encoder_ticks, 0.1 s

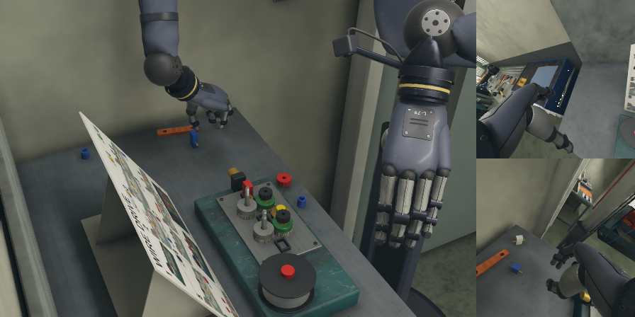R joints 40 103 -104 113 107 -57 -136, 68 -464 1000, -11 -10 -99, -65 76 0, 28, tips 15 25 124, 24 69 125, 6 69 125, -10 40 66, -21 39 59. L joints 94 7 -93 101 -123 89 -85, 503 -78 1239, 0 0 -100, -100 0 0, 96, tips 15 12 123, 21 -106 124, 4 -106 125, -13 -107 122, -28 -104 102. Torso joints 928. Camera 1074 -126 1739, -76 -20 -62, -26 97 0
2499,3219,867,3333,3263,1403,498,28,15,25,124,24,69,125,6,69,125,-10,40,66,-21,39,59,3123,2132,985,3202,647,3064,1084,96,15,12,123,21,-106,124,4,-106,125,-13,-107,122,-28,-104,102,928

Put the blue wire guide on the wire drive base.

2473,3211,819,3263,3290,1439,425,28,15,25,124,24,69,125,6,69,125,-10,40,65,-21,39,59,3122,2131,984,3201,647,3064,1084,96,15,12,123,21,-106,124,4,-106,125,-13,-107,122,-28,-104,102,928
